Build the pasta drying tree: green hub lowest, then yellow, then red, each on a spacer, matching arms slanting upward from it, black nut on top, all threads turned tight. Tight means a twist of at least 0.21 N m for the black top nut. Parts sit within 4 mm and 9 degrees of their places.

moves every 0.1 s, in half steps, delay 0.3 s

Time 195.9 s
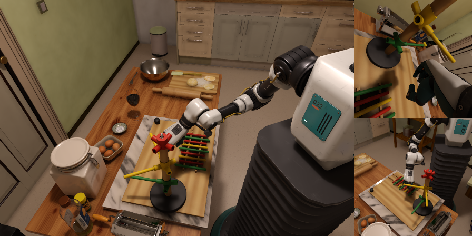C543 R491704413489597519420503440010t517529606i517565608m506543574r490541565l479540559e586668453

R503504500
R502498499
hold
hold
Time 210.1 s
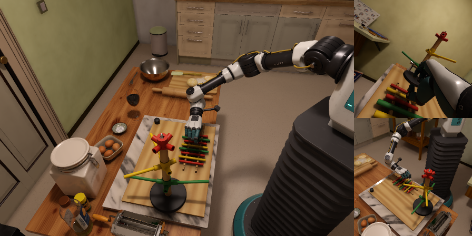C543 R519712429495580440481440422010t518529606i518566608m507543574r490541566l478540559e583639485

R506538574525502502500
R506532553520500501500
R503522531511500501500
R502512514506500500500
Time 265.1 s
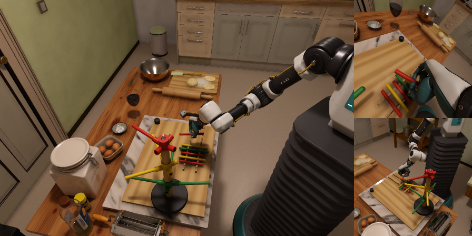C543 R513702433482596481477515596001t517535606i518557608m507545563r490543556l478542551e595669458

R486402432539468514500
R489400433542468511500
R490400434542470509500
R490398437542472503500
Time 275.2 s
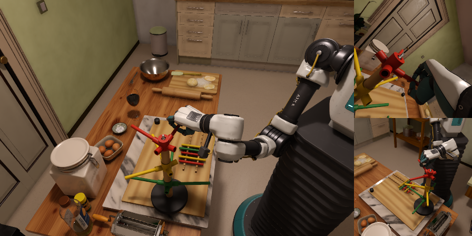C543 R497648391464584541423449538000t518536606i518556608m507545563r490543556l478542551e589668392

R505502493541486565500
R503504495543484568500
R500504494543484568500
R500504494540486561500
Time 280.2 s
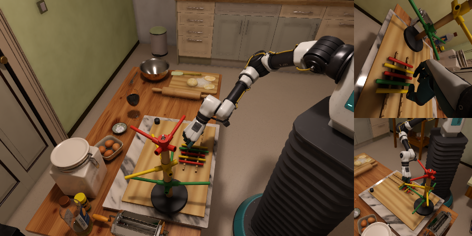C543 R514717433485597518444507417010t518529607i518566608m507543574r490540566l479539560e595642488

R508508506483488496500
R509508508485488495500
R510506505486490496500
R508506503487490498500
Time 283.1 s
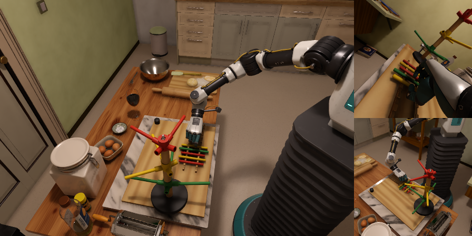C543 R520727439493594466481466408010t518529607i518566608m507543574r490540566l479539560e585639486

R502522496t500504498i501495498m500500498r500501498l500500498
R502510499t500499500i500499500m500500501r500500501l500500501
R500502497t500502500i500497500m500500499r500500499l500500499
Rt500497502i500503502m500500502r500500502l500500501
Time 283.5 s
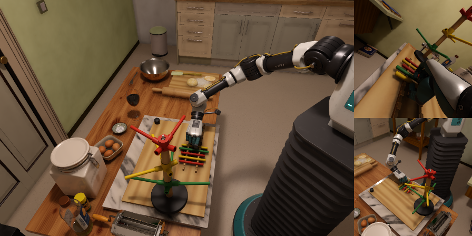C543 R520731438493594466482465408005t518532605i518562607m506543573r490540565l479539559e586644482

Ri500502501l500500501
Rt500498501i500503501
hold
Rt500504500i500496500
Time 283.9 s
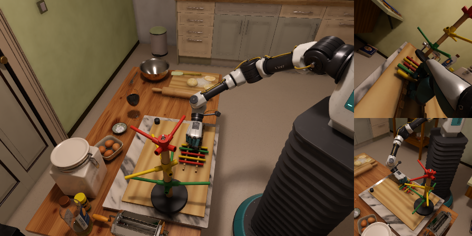C543 R520733438493594466482465408004t518533605i518561607m506543573r491540565l479539558e586646481

Rt500505500
Ri500495500
Ri501495500
Rt500497500i500499500
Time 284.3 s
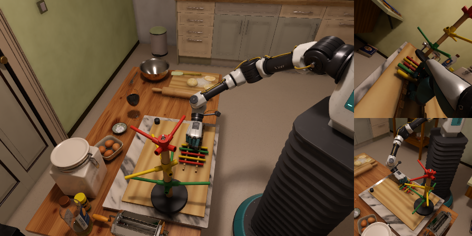C543 R520733438493594466482466408006t518532606i518562608m506543574r490540566l479539560e586646481

Rt500500498i500498498m500500499r500500499l500500499
Rt501503497i501496497m500500497r500500497l500500497
Rt501506497i501494497l501500497
Ri501495498m500500497r500500497
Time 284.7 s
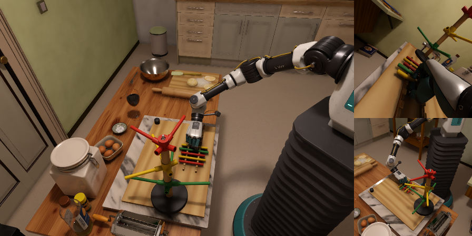C543 R520733438493594466482466408001t518534607i519558608m506543574r490540566l479539560e586646481

R502490499t500506498i501494498m500500497r499500497l501501498
R502482499m500500497l500500498
R502478499i501494497m500500497r500500497l500500498
R502480496t501507498i501493497m500500497r500500497l500500498
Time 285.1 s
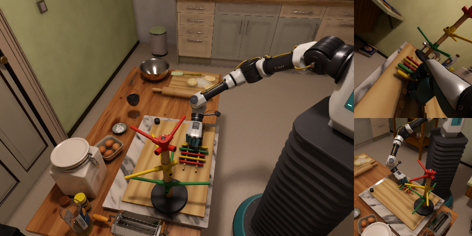C543 R520733438493594466482466408000t518535605i519557607m506543571r491540563l479539557e586646481

R502486496m500500497l500501498
Rm500500497r500501497l500501498
hold
R502496499i501493496m500501498l500501498
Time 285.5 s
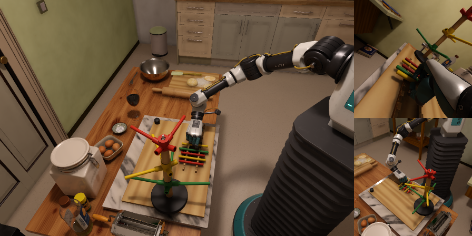C543 R520730438493594466482466408000t518535606i519556608m507543567r490540560l479540554e586643483

Rr500501499
hold
R500488497
R499472498t500505497i501494496m500501499r499501499
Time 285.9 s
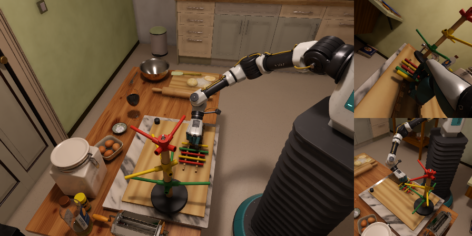C543 R520730438493594466481466408000t518535606i518557608m507543564r490541557l478541552e586642484

R500452494499496498500
R504436483495490497500t500505498
R505424466492486494500
R508418448488482492500
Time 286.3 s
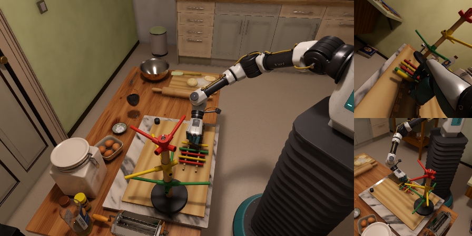C543 R520727438493594466481466408000t518535606i518557608m507544563r490542556l478541551e585640485

R509416434486478491500
R510416426486478491500
R508420424488478492500
R510424423486478493500
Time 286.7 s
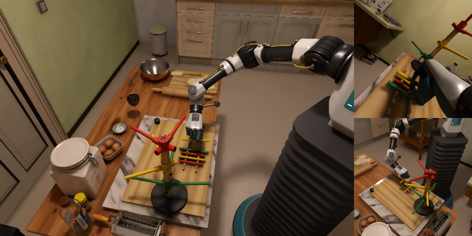C543 R521713432500592461489461409001t518535606i519556608m507545563r490542556l478541551e581630488

R509426418485478492500
R509428416486478491500
R503430412486476491500
R499434413486476491500
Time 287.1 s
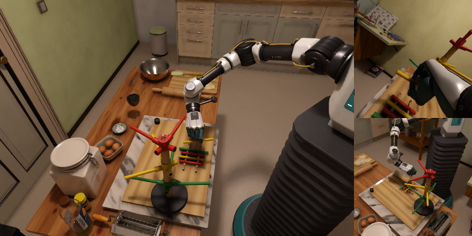C543 R523697416512588454501453412001t518535606i519556608m507545563r490542556l478541551e577627487

R490440416486478491500
R479450421486480491500
R472466434489482494500
R472482455492488497500
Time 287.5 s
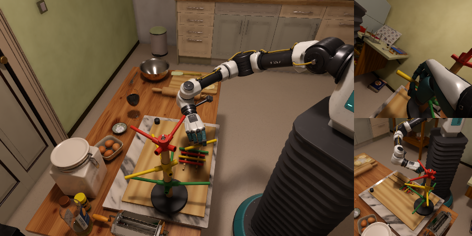C543 R524683399526582448512444418001t518535606i519556608m507545563r490542556l478541551e574638478

R479492476496494498500
R491496492
R499496498
hold
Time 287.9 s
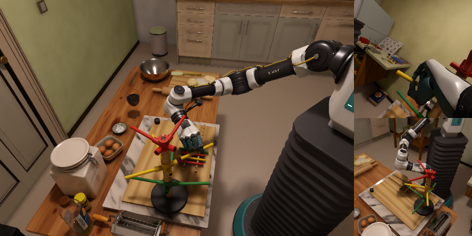C543 R519675385537576446519437424001t518535606i519556608m507545563r490542556l478541551e566649459

hold
hold
hold
hold
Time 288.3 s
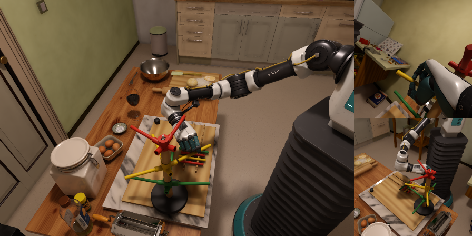C543 R517675384537575446519437425001t518535606i519556608m507545563r490542556l478541551e565650455

R503498500500498500500
hold
R497498497502500499500
R493500495
R492500494502500499500
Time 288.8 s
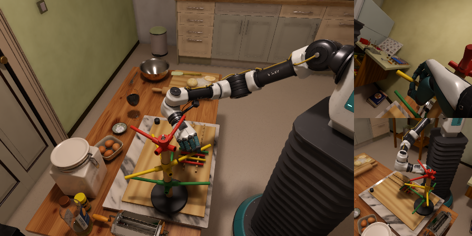C543 R517675384538575446520437425001t518535606i519556608m507545563r490542556l478541551e565650455

R492500494
R492498494
R493498495
hold
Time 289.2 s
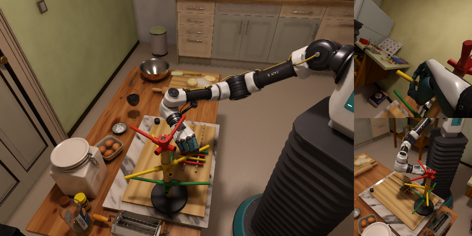C543 R515676384539575447519437425001t518535606i519556608m507545563r490542556l478541551e564650453

hold
hold
hold
hold
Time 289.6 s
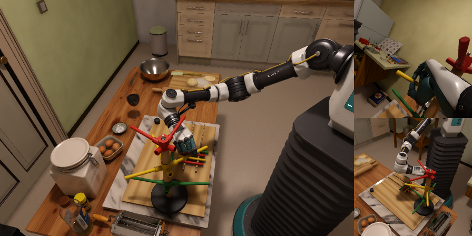C543 R514676383539575447519437425001t518535606i519556608m507545563r490542556l478541551e563650450

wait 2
Rt501507498i501493496m500500501
R503498500497500500500t502512494i503488492r500500501l501500501
R497498497489502496500t502516491i503484489
R492498494478502493500i504484489r500501500
R490500495470504489500t502516492
R492500497464506486500m500500499l500500499
R493500498461508483500r500500499
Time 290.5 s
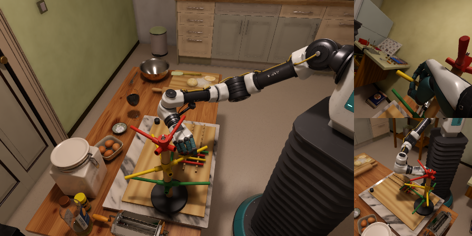C543 R514676383539573444518435427000t518536606i519556608m507545563r490542557l478541552e562650450

R495498497461508483500
R496500498466506485500
R497500497475504490500
R499496496501500502500
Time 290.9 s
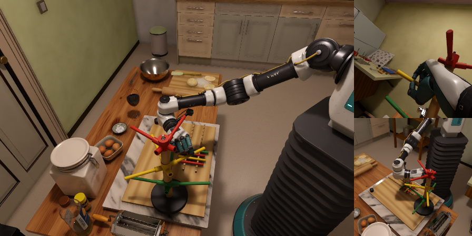C543 R511676382543554427509417444000t518536606i518556608m507545563r490543556l478541551e560650444

R499494496529494512500
R499494496543492519500
R499494496541494520500
R503494497527496513500
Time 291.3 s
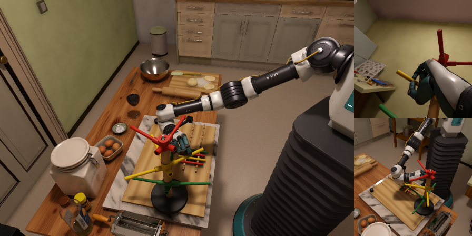C543 R510676381544539419502409458000t518536606i518556608m507545562r490543556l478541551e557648438

R507496502
R505496503503496500500
R503496503
R504496502500496500500
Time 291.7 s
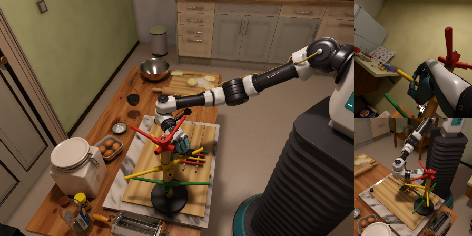C543 R510677381541563434514424437000t518536606i518556608m507545562r490543556l478541551e559649443

R504496502
hold
hold
hold
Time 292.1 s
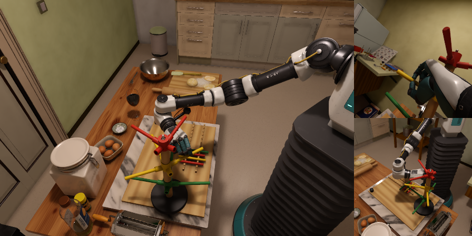C543 R510677382543563435515424436000t518536606i518556608m507545562r490543556l478541551e558648442

R504496499
hold
R506496498
hold
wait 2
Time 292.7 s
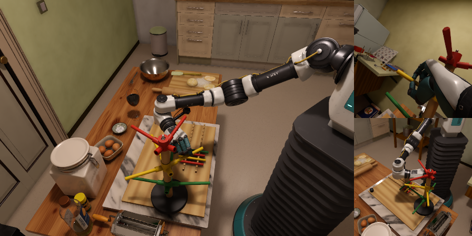C543 R510677382543563436515424436000t518536606i518556608m507545562r490543556l478541551e558648442

R504494502498502501500t501508496i502491494
R504494502500504503500t501500500i500499500
R505494503t500498500i500502500
R504492505t500496501i499504500
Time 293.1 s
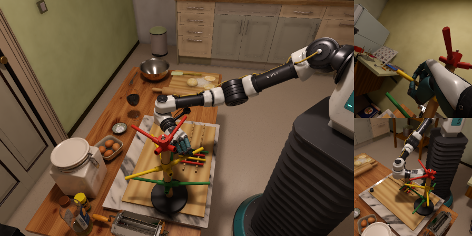C543 R510677381543563435515424436000t518536606i518556608m507545562r490543556l478541551e558648442

R501486513t500493500i499509499m500499503r500499502l500499501
R498480523t499493501m500499506r500497503l501498505
R499486538501502502500t500497500i500504500r500498506l500499504
R502504551504506505500m500500506r500499504l500499503
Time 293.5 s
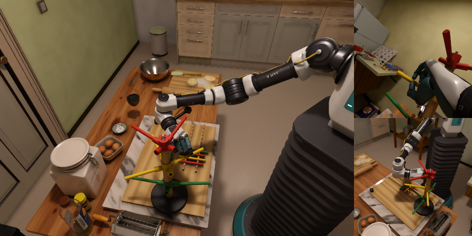C543 R510676382541564435515425436004t518533607i518560608m507545563r490543556l478541551e559649444

R504532563508512506500t500501499m500500506l500499504
R510558566509518508500r500500502l501499504
R514574565511522509500r500500502
R518578561515524511500m500500501r500500502
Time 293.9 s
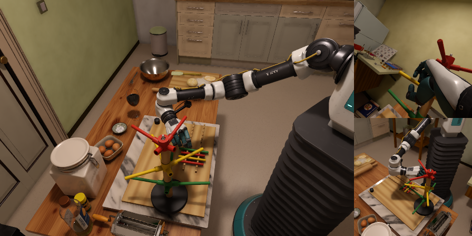C543 R509676391538566435515426434011t518529607i518565608m507544570r490540561l478540555e560647450

R521578558518526511500r500500502l500500501
R524578558520528511500r500500502
R526578560523530512500r500500502
R526576560525530510500
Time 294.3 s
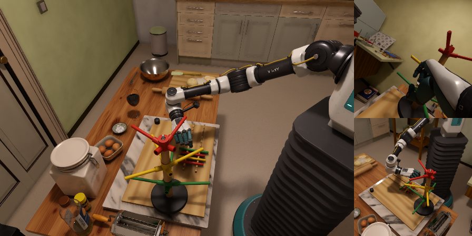C543 R511692404523574436508433426010t518529606i518565608m507544574r490540564l479539559e567647462

R524576561526528509500
R521574561528526508500
R517566557527524506500
R515558551522520504500
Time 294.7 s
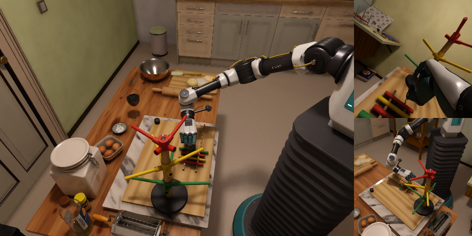C543 R515709417505584447496447415010t518529606i518565608m507544574r490540566l478539559e578644476

R510540536518512503500
R507526523513508502500
R504512510
R503504503503502500500
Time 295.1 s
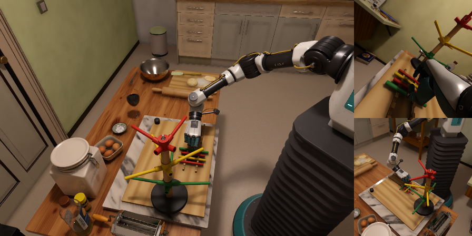C543 R518723430495592462484461409010t518529606i518565608m507544574r490540566l478539559e584641483

hold
hold
hold
hold
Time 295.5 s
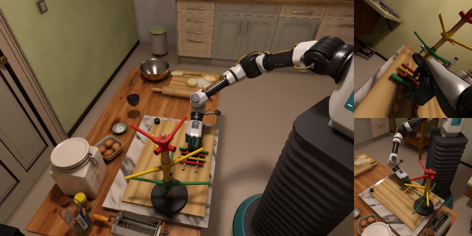C543 R519726432493594466481465408010t518529606i518565608m507544574r490540566l478539559e585641484

hold
hold
hold
R499498498
R497498497
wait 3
R500512497t500501500i500498499
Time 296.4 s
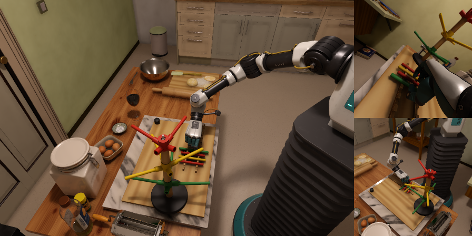C543 R518727432494594466481465408010t518529606i518565608m507544574r490540566l478539559e585642484

R499528496t500505499i500495498m500500499r500500498l501501499
R500532494501502502500t500502500i500498499m499500500r500500499l501500500
R502524496t500505498i500496498m500500498r500500498l501501498
R502512499t500499500i500499500m500500501r500500501l500500501
